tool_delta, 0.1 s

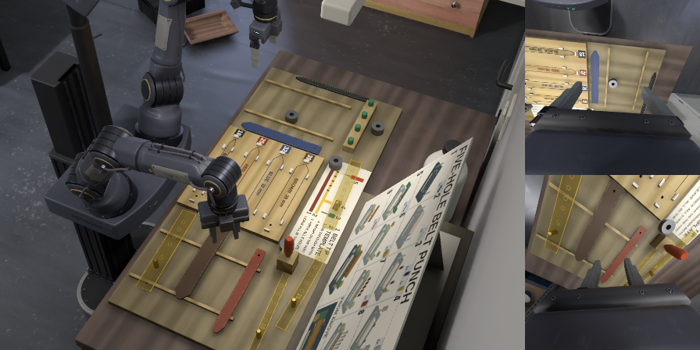R -82 1333 926, 0 100 1, 97 0 23, 43. L 14 1253 1516, 0 100 0, 42 0 91, 110. Base. Camera 1524, 0 77 64, 100 -1 0

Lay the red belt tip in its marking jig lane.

R470510519500499522500 L497516533500500500500 B500500500
